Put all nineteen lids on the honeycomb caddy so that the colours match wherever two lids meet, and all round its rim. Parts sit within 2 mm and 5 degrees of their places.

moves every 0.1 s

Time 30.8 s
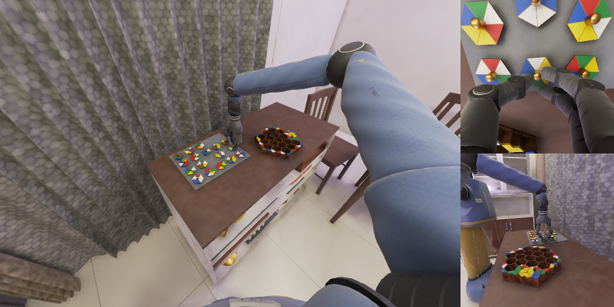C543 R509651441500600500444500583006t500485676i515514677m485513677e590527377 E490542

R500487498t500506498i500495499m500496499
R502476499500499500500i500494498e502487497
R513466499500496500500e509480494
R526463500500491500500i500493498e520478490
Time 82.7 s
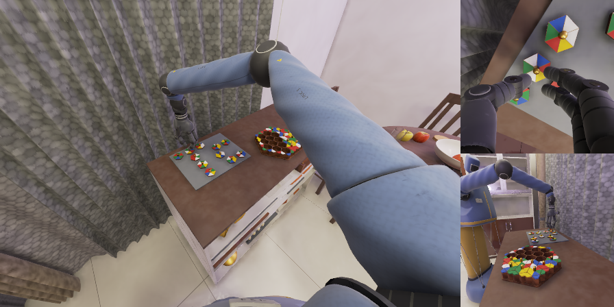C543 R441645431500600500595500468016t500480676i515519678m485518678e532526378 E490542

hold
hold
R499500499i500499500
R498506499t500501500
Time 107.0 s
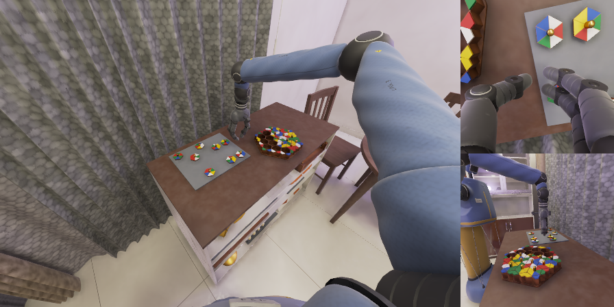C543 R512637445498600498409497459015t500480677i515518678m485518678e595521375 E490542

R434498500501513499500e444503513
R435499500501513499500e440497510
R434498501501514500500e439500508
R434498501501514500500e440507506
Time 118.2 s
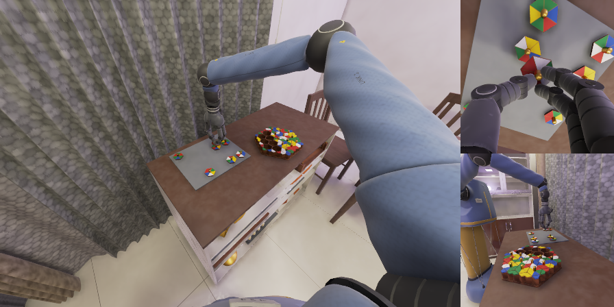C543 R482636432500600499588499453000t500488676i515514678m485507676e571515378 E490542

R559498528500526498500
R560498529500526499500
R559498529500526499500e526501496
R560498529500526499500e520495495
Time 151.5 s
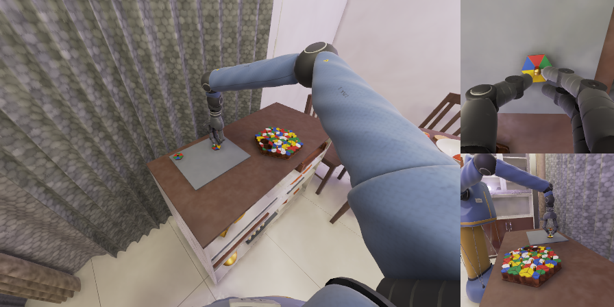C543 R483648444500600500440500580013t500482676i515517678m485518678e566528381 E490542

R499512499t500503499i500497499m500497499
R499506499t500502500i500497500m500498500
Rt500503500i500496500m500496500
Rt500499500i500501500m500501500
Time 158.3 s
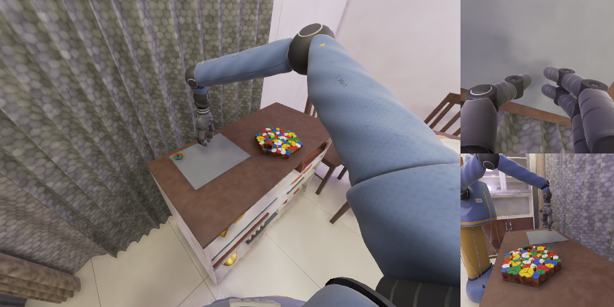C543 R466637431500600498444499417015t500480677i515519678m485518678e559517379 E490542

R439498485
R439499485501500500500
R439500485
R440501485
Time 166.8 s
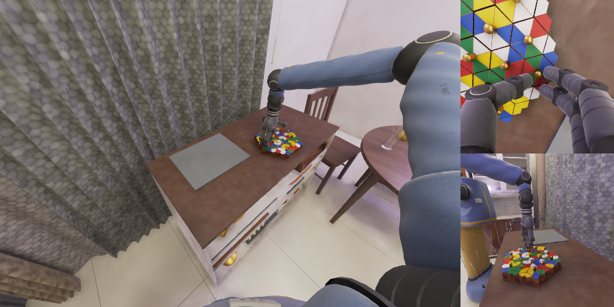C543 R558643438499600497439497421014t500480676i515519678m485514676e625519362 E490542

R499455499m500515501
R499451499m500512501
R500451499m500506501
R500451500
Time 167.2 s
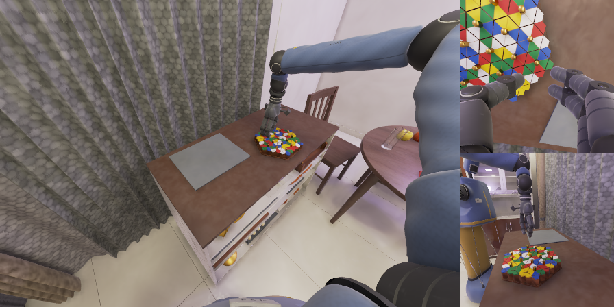C543 R558624439499600497439497421039t500468677i515530678m485529677e626509359 E490542

R499454499e491473495
R499470499e490478497
R498487499500500499500
R500499499
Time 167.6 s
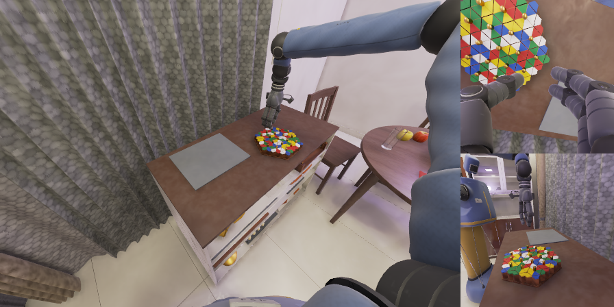C543 R558611439499600497439497421040t500468677i515530678m485530678e624500357 E490542

hold
hold
hold
hold
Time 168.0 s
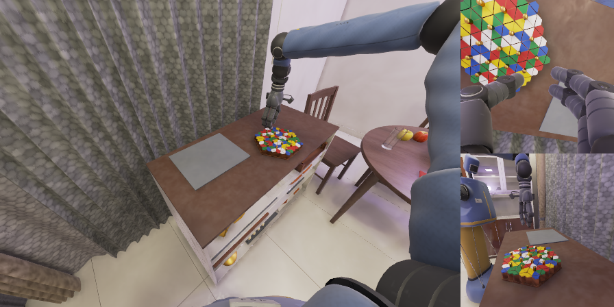C543 R558612439499600497439497421040t500468677i515530678m485530678e624500357 E490542

R498497497
hold
hold
R500499499
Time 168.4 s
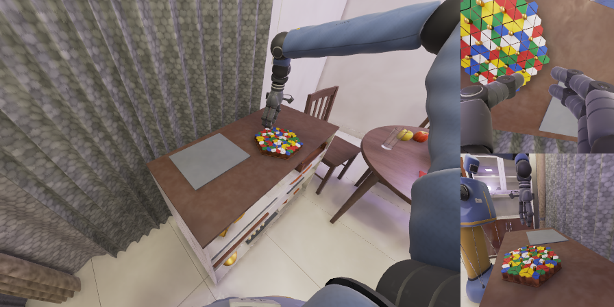C543 R558611438500600497439497421040t500468677i515530678m485530678e624500356 E490542

hold
hold
hold
hold
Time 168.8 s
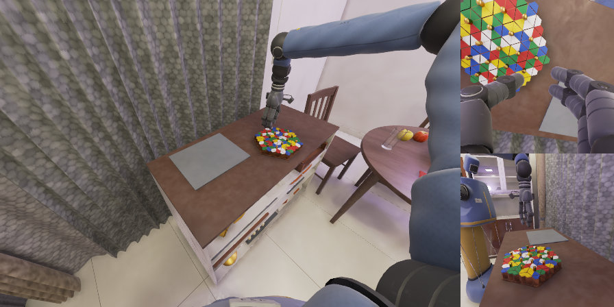C543 R558611439500600497439497421040t500468677i515530678m485530678e624500356 E490542

hold
hold
hold
hold
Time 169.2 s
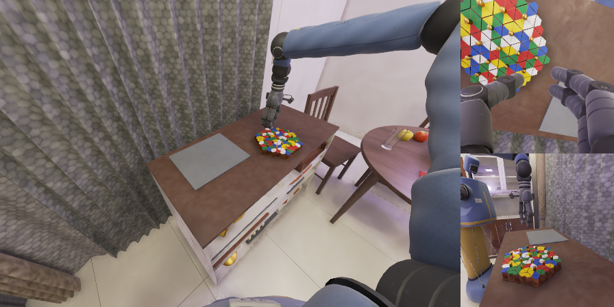C543 R558611439500600497439497421040t500468677i515530678m485530678e624500356 E490542

done
